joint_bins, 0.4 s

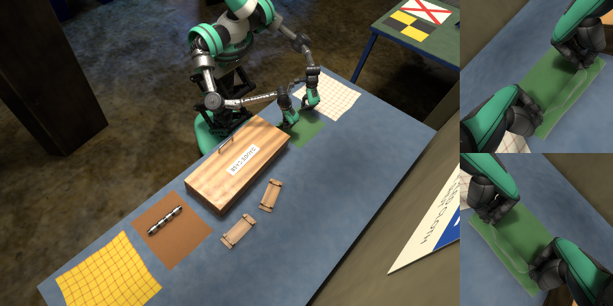R joints 61 30 -52 93 51 -86 32, 541 -80 873, -28 0 -96, 92 29 -27, 0, tips 15 35 123, 22 46 124, 3 44 124, -13 47 122, -27 49 110. L joints 63 31 -56 93 53 -84 35, 538 74 869, -29 -1 -96, -92 28 27, 0, tips 15 -38 123, 21 -49 125, 3 -46 125, -11 -42 119, -28 -49 109. Torso joints 236. Base. Camera 1041 -1036 2069, -39 41 -82, 70 71 2

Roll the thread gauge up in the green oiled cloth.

134 118 126 106 131 127 118 0 128 128 128 128 128 128 128 128 128 128 128 128 128 128 128 134 118 126 105 132 126 119 0 128 128 128 128 128 128 128 128 128 128 128 128 128 128 128 128 128 128 128
